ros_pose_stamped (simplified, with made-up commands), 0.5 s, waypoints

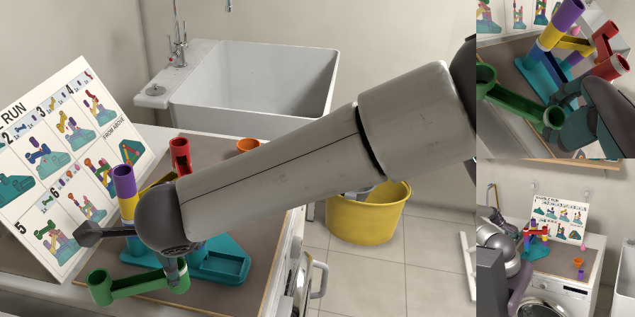R 571 191 961, -1 0 -100, 30 -96 0, 27, tips 15 25 124, 24 67 125, 6 69 125, -10 41 57, -22 41 52. Base. Camera 376 647 1505, 16 -81 -57, -98 -18 -2
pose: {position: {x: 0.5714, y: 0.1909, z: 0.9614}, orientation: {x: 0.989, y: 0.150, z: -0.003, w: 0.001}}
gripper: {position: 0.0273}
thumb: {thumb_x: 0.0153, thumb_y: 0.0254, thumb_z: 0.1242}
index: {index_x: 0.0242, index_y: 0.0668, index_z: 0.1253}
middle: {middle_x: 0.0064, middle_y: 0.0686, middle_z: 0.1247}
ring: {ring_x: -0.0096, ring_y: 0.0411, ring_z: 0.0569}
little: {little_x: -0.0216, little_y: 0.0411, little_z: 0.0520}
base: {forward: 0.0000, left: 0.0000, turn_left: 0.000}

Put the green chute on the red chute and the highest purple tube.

pose: {position: {x: 0.6404, y: 0.2204, z: 1.0245}, orientation: {x: 0.842, y: 0.540, z: 0.001, w: 0.002}}
gripper: {position: 0.0123}
thumb: {thumb_x: 0.0172, thumb_y: 0.0512, thumb_z: 0.1153}
index: {index_x: 0.0219, index_y: 0.0531, index_z: 0.1213}
middle: {middle_x: 0.0061, middle_y: 0.0559, middle_z: 0.1200}
ring: {ring_x: -0.0106, ring_y: 0.0425, ring_z: 0.0557}
little: {little_x: -0.0218, little_y: 0.0415, little_z: 0.0506}
